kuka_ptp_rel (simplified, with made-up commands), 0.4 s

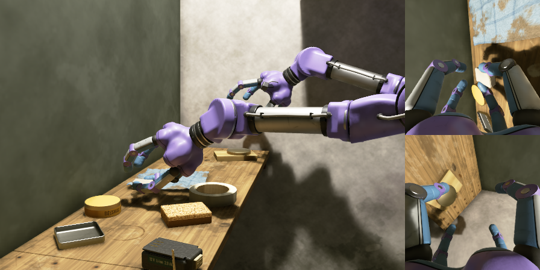R joints 41 2 65 19 -63 65, 911 -286 170, 79 -1 -62, 40 -75 53, 140, tips 0 -80 179, 79 0 179, 0 79 179, -80 0 179. L joints 44 -3 42 -12 -36 77, 938 254 67, 83 14 -55, -27 -76 -59, 45, tips 0 33 179, 32 0 179, 0 -32 178, -34 -2 179. Camera 276 1041 341, 52 -84 -17, -85 -53 1

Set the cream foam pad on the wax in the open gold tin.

R: PTP_REL {A1 -0.03, A2 0.04, A3 0.05, A4 0.07, A5 -0.02, A6 0.00}
R: GRIP(140.8)
L: PTP_REL {A1 2.93, A2 6.22, A3 -3.32, A4 11.12, A5 1.89, A6 -9.37}
L: GRIP(44.0)
